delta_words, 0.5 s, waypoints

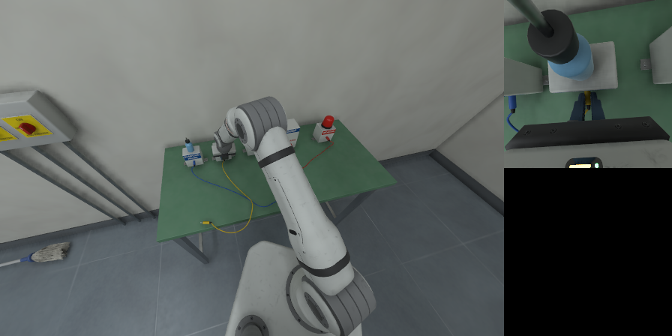R -154 687 617, -16 93 33, 97 8 25, 10. Base. Head 16 52. Camera 735, 0 78 62, 100 0 0

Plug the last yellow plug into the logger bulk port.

R right 1 up 4 near 2 tipaway 0 open 15 B501500499 E499500
